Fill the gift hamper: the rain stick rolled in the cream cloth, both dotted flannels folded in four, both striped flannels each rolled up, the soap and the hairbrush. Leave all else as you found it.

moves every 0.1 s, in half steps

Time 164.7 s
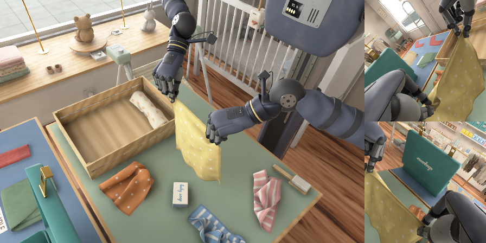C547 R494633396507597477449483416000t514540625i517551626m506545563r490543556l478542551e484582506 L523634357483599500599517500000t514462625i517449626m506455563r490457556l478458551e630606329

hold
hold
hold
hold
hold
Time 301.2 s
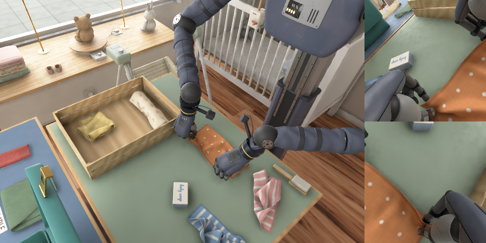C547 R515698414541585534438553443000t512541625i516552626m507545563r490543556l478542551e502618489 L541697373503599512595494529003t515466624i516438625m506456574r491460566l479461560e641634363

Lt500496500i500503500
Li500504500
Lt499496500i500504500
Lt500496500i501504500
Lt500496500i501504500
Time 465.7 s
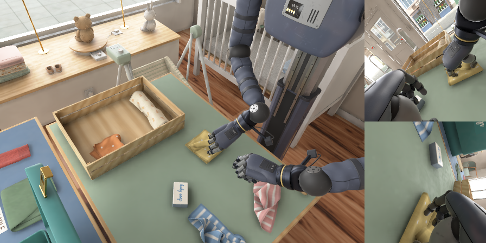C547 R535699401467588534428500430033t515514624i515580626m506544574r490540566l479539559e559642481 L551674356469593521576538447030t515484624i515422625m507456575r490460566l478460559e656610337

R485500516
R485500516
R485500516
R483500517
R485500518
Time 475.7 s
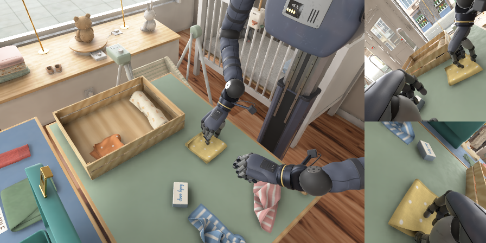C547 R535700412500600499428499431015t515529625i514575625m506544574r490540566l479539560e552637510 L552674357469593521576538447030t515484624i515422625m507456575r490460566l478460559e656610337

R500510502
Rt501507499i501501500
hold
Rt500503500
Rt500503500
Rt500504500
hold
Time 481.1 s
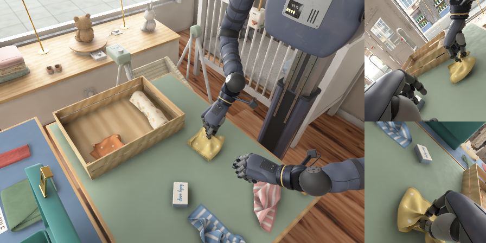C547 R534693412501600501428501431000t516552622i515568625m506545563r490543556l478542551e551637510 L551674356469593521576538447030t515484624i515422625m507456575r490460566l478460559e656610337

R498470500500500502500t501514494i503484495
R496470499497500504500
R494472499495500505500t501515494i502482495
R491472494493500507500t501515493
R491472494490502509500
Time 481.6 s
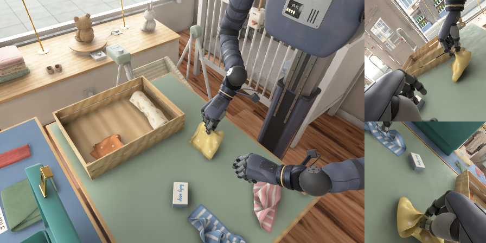C547 R532684411496600497428495431000t516552623i515568625m506545563r490543556l478542551e551636511 L551674356469593521576538447030t515484624i515422625m507456575r490460566l478460559e656610337

R491476494490502509500
R492482497492502509500e497498506
R494488497495500507500i503482494
R496494497497500504500
hold
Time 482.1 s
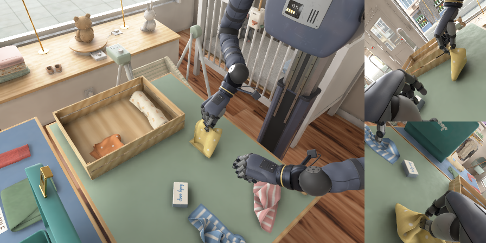C547 R531681410491599492428488432000t516552623i515568625m506545563r490543556l478542551e551636512 L551674356469593521576538447030t515484624i515422625m507456575r490460566l478460559e656610337

hold
hold
hold
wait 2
R496494499495500503500
R492484497493500507500
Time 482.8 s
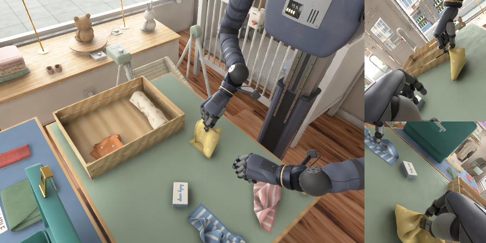C547 R530680410490599491428486432000t516552623i515568625m506545563r490543556l478542551e551636513 L551674356469593521576538447030t515484624i515422625m507456575r490460566l478460559e656610337

R487476496488502512500
R483468495485502516500
R479464494483502517500
R475462494483502519500
R473462493483502519500
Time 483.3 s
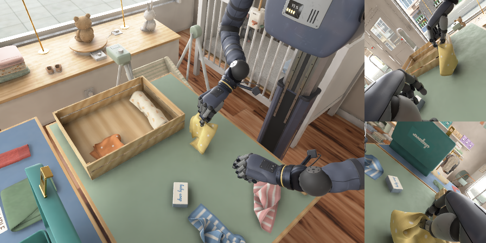C547 R524671408475594477431465437000t516552623i515568625m506545563r490543556l478542551e552635516 L551674356469593521576538447030t515484624i515422625m507456575r490460566l478460559e656610337

R471462493483502519500
R468462495483502519500
R466464496485500518500e488494510
R466466498485500518500e484494510
R464466498485502518500e489494508
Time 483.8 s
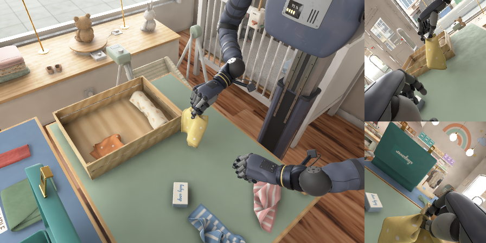C547 R515661406459584464437446444000t516553623i515568625m506545563r490543556l478542551e551633519 L551674356469593521576538447030t515484624i515422625m507456575r490460566l478460559e656610337

R466470498488502514500
R468474499490500513500
R476480500490500511500
R482484501493502507500
hold
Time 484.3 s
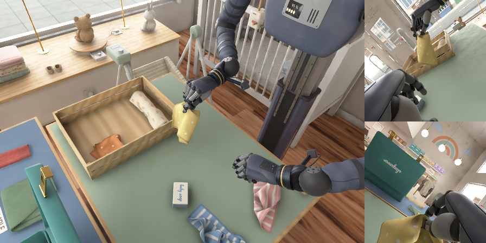C547 R508655406452577458442436449000t516553623i515568625m506545563r490543556l478542551e549632520 L551674356469593521576538447030t515484624i515422625m507456575r490460566l478460559e656610337

hold
R500500500
hold
hold
hold
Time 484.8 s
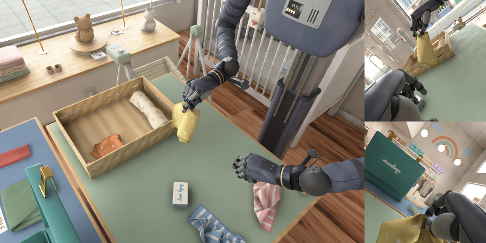C547 R508655406452577458442436450000t516553623i515568625m506545563r490543556l478542551e549632520 L551674356469593521576538447030t515484624i515422625m507456575r490460566l478460559e656610337

hold
hold
hold
hold
R497506495
R494512487
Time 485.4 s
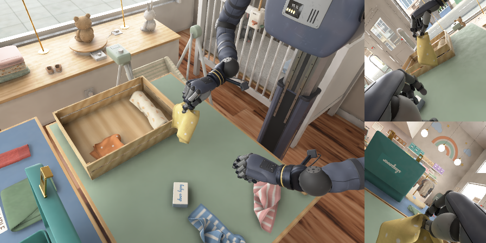C547 R508655405452577458442436450000t516553623i515568625m506545563r490543556l478542551e549632519 L551674356469593521576538447030t515484624i515422625m507456575r490460566l478460559e656610337

R493520481
R495526479
R499528484
R504528488
R512526498
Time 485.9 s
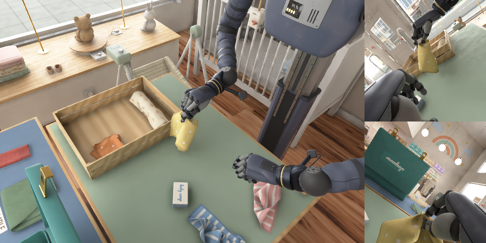C547 R507662401452577458442436450000t516553623i515568625m506545563r490543556l478542551e550635514 L551674356469593521576538447030t515484624i515422625m507456575r490460566l478460559e656610337

R523524508
R532522515
R535522520
R533520522e513492518
R531518523
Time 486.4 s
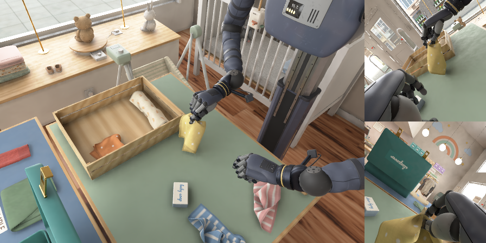C547 R515668405452577458442436450000t516553623i515568625m506545563r490543556l478542551e555634518 L551674356469593521576538447030t515484624i515422625m507456575r490460566l478460559e656610337

R529518523
R529518523
R526516525
R528516525
R528518525
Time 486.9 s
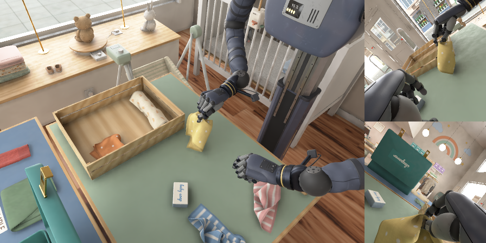C547 R522672411452577458442436450000t516553623i515568625m506545563r490543556l478542551e559632523 L551674356469593521576538447030t515484624i515422625m507456575r490460566l478460559e656610337

R527518523
R525518520
R521516518
R516512515
R513510510
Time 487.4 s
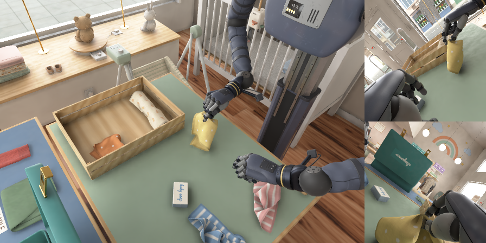C547 R528677417452577458442436450000t516553623i515568625m506545563r490543556l478542551e561630526 L551674356469593521576538447030t515484624i515422625m507456575r490460566l478460559e656610337

R507506505
hold
hold
hold
hold
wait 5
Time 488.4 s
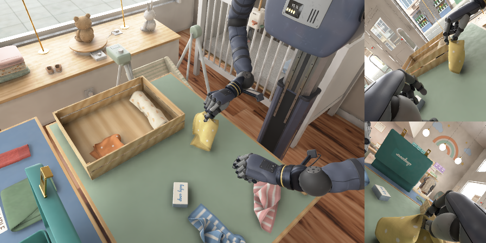C547 R529677417452577458442436450000t516553623i515568625m506545563r490543556l478542551e562629526 L551674356469593521576538447030t515484624i515422625m507456575r490460566l478460559e656610337

R498498498500498502500
R495496493
R490494486500498500500
R489492482498496500500
R487492478498494502500
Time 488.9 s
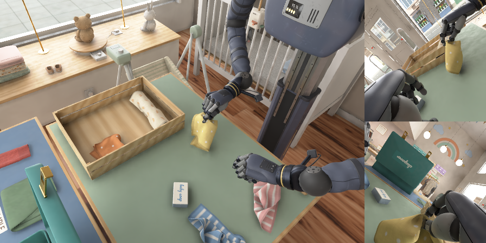C547 R527676414452576456444435449000t516553623i515568625m506545563r490543556l478542551e560630525 L551674356469593521576538447030t515484624i515422625m507456575r490460566l478460559e656610337

R485494477500494502500
R484496473500494502500
R484498471498492502500
R485498469498490502500
R484500471498488500500
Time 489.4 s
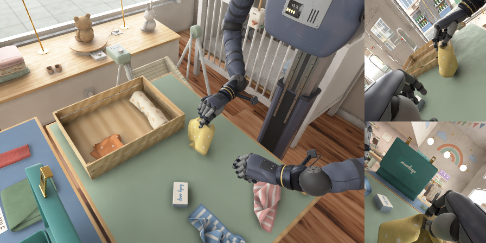C547 R523675406454575451449433446000t516553623i515568625m506545563r490543556l478542551e556632521 L551674356469593521576538447030t515484624i515422625m507456575r490460566l478460559e656610337

R488500476498490500500
R491500480500494502500
R500506488
R507514497500498500500
R508516503
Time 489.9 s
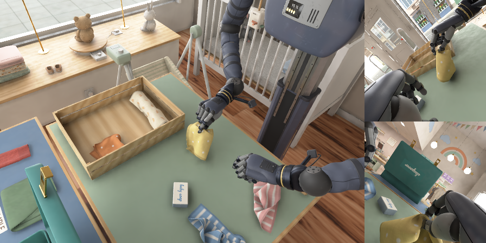C547 R522677402456574449452433444000t516553623i515568625m506545563r490543556l478542551e553634518 L551674356469593521576538447030t515484624i515422625m507456575r490460566l478460559e656610337

R506514503
R504510503
hold
hold
hold
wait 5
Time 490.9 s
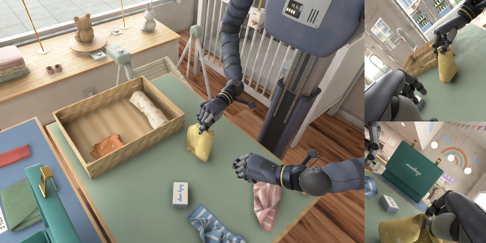C547 R523678403456574449452433444000t516553623i515568625m506545563r490543556l478542551e553634518 L551674356469593521576538447030t515484624i515422625m507456575r490460566l478460559e656610337

R504502503502500498500
R507506505505500497500
R511512508505500495500
R513516510508500491500
R514518512512500490500
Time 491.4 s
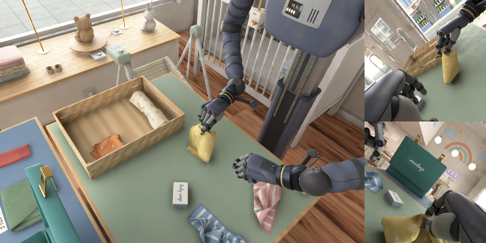C547 R525681405460579453448439440000t516553623i515568625m506545563r490543556l478542551e555633519 L551674356469593521576538447030t515484624i515422625m507456575r490460566l478460559e656610337

R516518513512500490500
R518520515514500488500
R518522515514500488500
R518522515514500488500
R518522515514500486500
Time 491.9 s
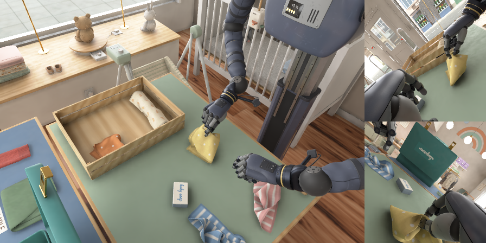C547 R530687409468587463443451434000t516553623i515568625m506545563r490543556l478542551e557633520 L551674356469593521576538447030t515484624i515422625m507456575r490460566l478460559e656610337

R516520515516500486500e489500502
R516520515516500486500e486500500
R514520514516500486500
R512520512516500486500
R512520512517500485500
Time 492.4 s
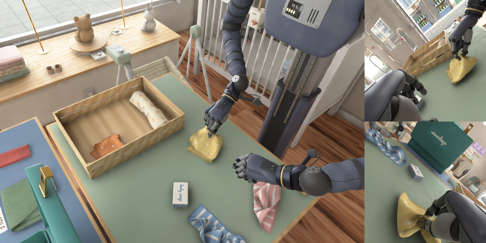C547 R534693413479595476438469428000t516552623i515568625m506545563r490543556l478542551e555633520 L551674356469593521576538447030t515484624i515422625m507456575r490460566l478460559e656610337

R512518512517500485500
R513518510517500485500
R511516508514500486500
R507512507512500490500
R505508507509500493500
